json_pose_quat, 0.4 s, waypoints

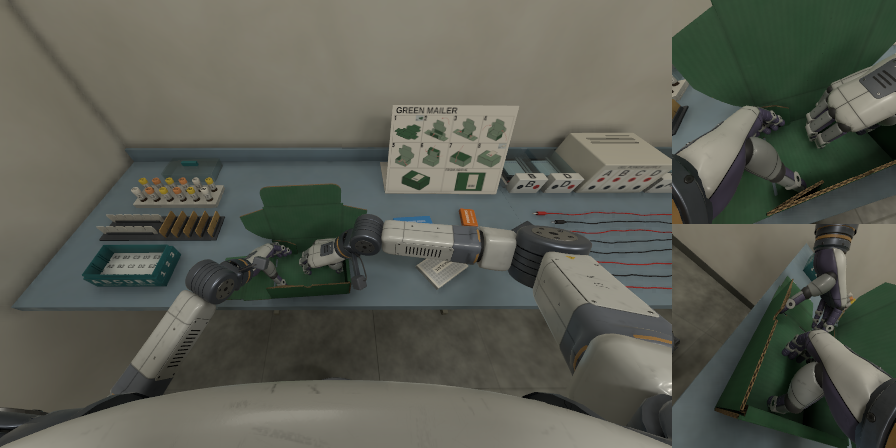R 437 36 17, 12 1 -99, 2 100 1, 70, tips 12 4 124, 20 87 125, 4 89 125, -13 89 122, -27 91 109. L 434 142 37, 3 -50 -87, -100 -7 0, 93, tips 16 7 125, 21 -101 125, 4 -101 126, -13 -101 122, -27 -98 105. Base. Head 0 52. Camera 123 -1 636, 62 0 -79, 0 -100 0
{"right": {"position": [0.437, 0.036, 0.017], "rotation": [0.058, 0.013, 0.998, 0.006], "gripper": 0.070, "thumb": [0.012, 0.004, 0.124], "index": [0.020, 0.087, 0.125], "middle": [0.004, 0.089, 0.125], "ring": [-0.013, 0.089, 0.122], "little": [-0.027, 0.091, 0.109]}, "left": {"position": [0.434, 0.142, 0.037], "rotation": [0.177, 0.706, -0.659, 0.190], "gripper": 0.093, "thumb": [0.016, 0.007, 0.125], "index": [0.021, -0.101, 0.125], "middle": [0.004, -0.101, 0.126], "ring": [-0.013, -0.101, 0.122], "little": [-0.027, -0.098, 0.105]}, "base": [0.000, 0.000, 0.000], "head": [-0.001, 0.906]}

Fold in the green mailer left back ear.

{"right": {"position": [0.435, 0.033, 0.003], "rotation": [0.053, 0.012, 0.998, 0.001], "gripper": 0.068, "thumb": [0.015, 0.006, 0.124], "index": [0.021, 0.088, 0.125], "ring": [-0.013, 0.090, 0.122], "little": [-0.027, 0.092, 0.108]}, "left": {"position": [0.434, 0.177, 0.036], "rotation": [0.178, 0.705, -0.660, 0.189], "gripper": 0.082, "thumb": [0.015, 0.000, 0.126], "index": [0.021, -0.098, 0.127], "middle": [0.004, -0.100, 0.126], "ring": [-0.012, -0.101, 0.122], "little": [-0.028, -0.101, 0.104]}, "head": [-0.003, 0.907]}
